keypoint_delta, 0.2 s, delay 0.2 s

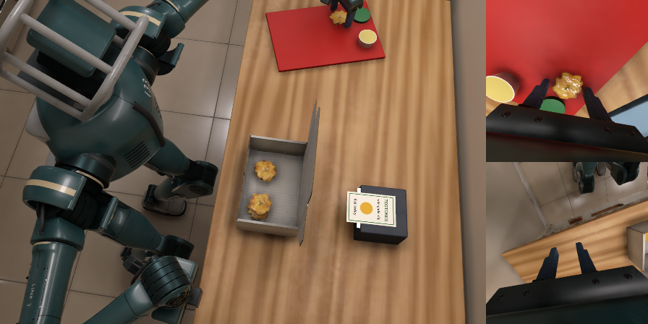R -119 928 120, 1 100 0, 28 0 96, 35. L 297 1071 968, 5 100 4, -47 -1 88, 66. Base. Camera 1098, 0 91 41, 100 0 0

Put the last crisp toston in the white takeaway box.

L499503499504500495498500506 B500500500
